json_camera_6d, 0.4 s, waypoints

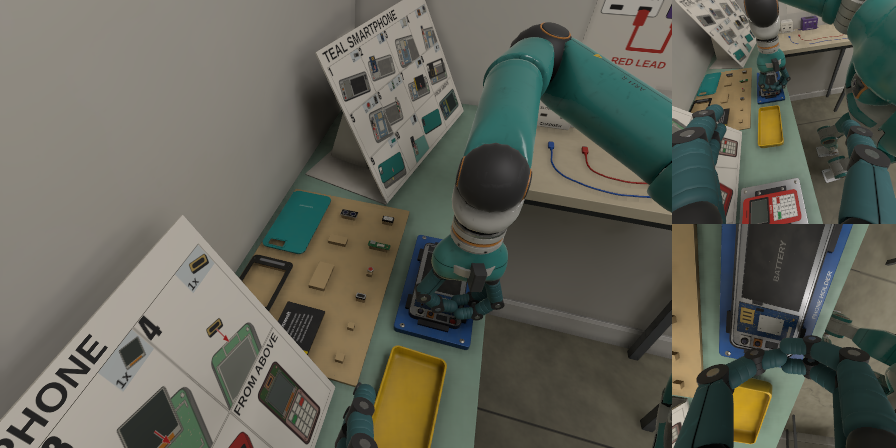R 167 123 604, 2 73 68, 100 0 -3, 0, tips 0 -6 129, 12 4 130, -12 4 130. L 79 167 287, 37 -17 91, 87 40 -28, 126, tips 0 75 145, 12 -74 147, -12 -74 147. Camera 536, -2 -73 -68
{"right": {"position": [0.167, 0.123, 0.604], "rotation": [0.024, -0.681, 0.732, 1.000, 0.004, -0.029], "gripper": 0.000, "thumb": [0.000, -0.006, 0.129], "index": [0.012, 0.004, 0.130], "middle": [-0.012, 0.004, 0.130]}, "left": {"position": [0.079, 0.167, 0.287], "rotation": [0.317, -0.901, -0.297, 0.871, 0.400, -0.284], "gripper": 0.126, "thumb": [0.000, 0.075, 0.145], "index": [0.012, -0.074, 0.147], "middle": [-0.012, -0.074, 0.147]}}

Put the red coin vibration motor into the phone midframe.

{"right": {"position": [0.147, 0.102, 0.606], "rotation": [-0.187, -0.667, 0.721, 0.982, -0.139, 0.126], "gripper": 0.011, "thumb": [0.000, -0.015, 0.130], "index": [0.012, 0.014, 0.130], "middle": [-0.012, 0.015, 0.130]}, "left": {"position": [0.079, 0.167, 0.287], "rotation": [0.317, -0.901, -0.297, 0.871, 0.400, -0.283], "gripper": 0.126, "thumb": [0.000, 0.075, 0.145], "index": [0.012, -0.074, 0.147], "middle": [-0.012, -0.074, 0.147]}}
